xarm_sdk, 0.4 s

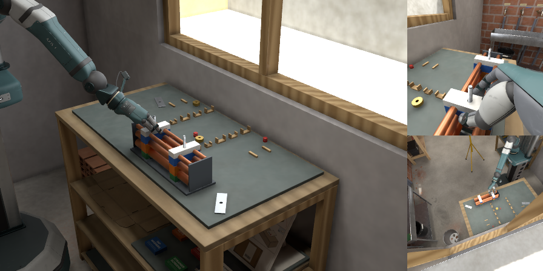R 574 481 121, -1 62 -79, 100 1 -1, 26, tips 15 18 125, 15 75 126, 7 43 71. Base. Camera 1824 -207 853, -72 51 -47, 58 81 -1
arm.set_servo_cartesian([573.6, 480.6, 121.0, -179.4, -38.1, 90.2])
arm.set_gripper_position(233)
arm.move_thumb(15.1, 17.7, 124.6)
arm.move_index(15.5, 75.2, 125.7)
arm.move_middle(6.6, 42.9, 71.5)
base.move(0.0, 0.0, 0.0)

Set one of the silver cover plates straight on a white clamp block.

arm.set_servo_cartesian([571.2, 482.5, 157.2, -179.5, -37.9, 90.8])
arm.move_thumb(15.2, 17.9, 124.6)
arm.move_index(15.4, 75.6, 125.7)
arm.move_middle(6.6, 43.3, 72.9)
base.move(0.1, 0.0, 0.0)
